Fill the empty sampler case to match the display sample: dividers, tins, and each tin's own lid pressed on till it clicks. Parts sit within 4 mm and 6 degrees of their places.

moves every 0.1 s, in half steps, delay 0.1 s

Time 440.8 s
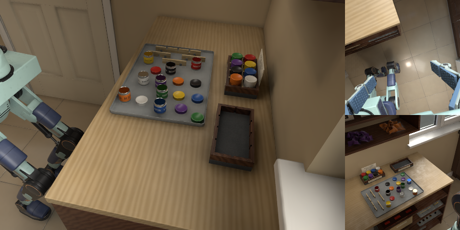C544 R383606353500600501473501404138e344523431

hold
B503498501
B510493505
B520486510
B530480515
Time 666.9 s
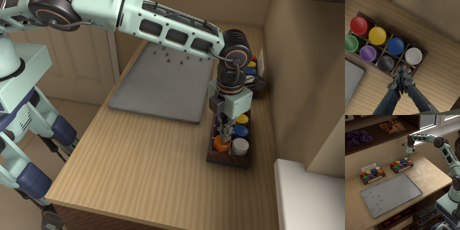C544 R542639373511599506555499417000e450547372

R465454508500500502540
R431446515498500502540
R414456519497500504540
R408466520497500508540e440420491
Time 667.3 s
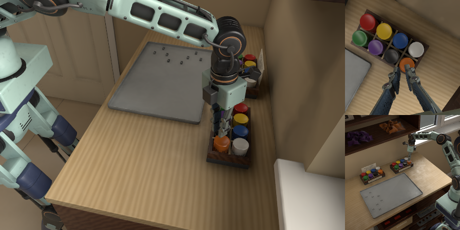C544 R535631375510599505555499417022e444536371

R404470522497500508540e441428495
R404472520497500508530
R404470522497500508500
R414470519497500508500
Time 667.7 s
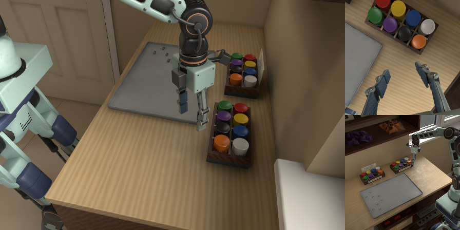C544 R515624379505600502556499417079e431519370

R455482508497500508500
R500496500
R516504496
R508502497500500504500
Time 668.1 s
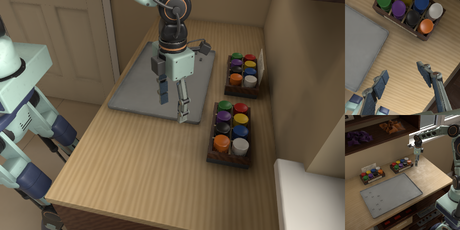C544 R504620381502600500556499417080e425512373

R500500500
hold
R500500500
hold
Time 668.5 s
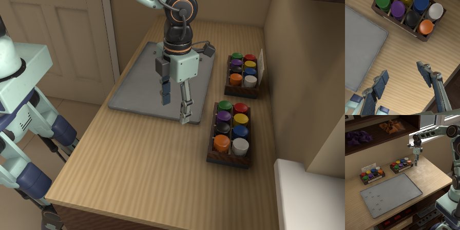C544 R505621381500600500556500417080e426513373

hold
hold
hold
hold
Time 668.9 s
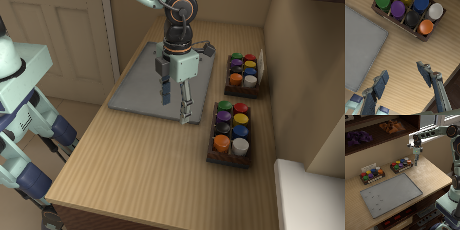C544 R505621381500600500556500417080e426513373

hold
hold
hold
hold
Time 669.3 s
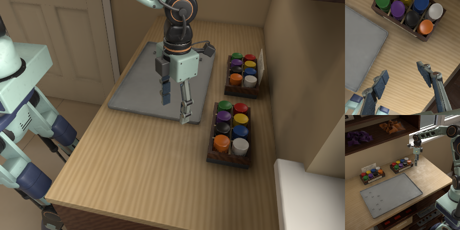C544 R505621381500600500556500417080e426513373

done
